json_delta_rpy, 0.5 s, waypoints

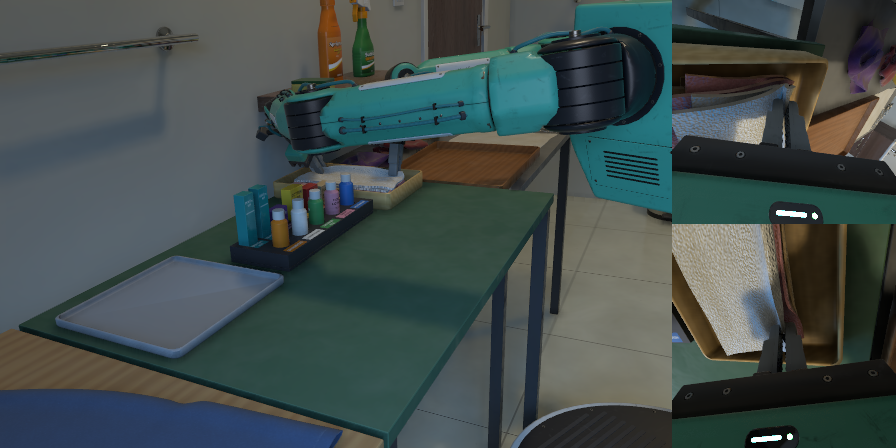R 640 80 800, -11 24 -96, 40 -88 -26, 5. L 816 167 796, 26 -58 -77, 32 -71 63, 4. Base. Camera -415 1023 1173, 76 -55 -33, -60 -80 -6

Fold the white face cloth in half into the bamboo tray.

{"right": {"position": {"x": -0.8, "y": 0.7, "z": 19.5}, "rotation": {"roll": -1.7, "pitch": -1.0, "yaw": 0.0}, "grip": 0.22}, "left": {"position": {"x": -0.2, "y": -0.4, "z": 17.9}, "rotation": {"roll": -1.0, "pitch": -0.2, "yaw": 0.0}, "grip": 0.22}, "base": {"forward": 0.0, "left": -0.1, "turn_left": 0.0}}
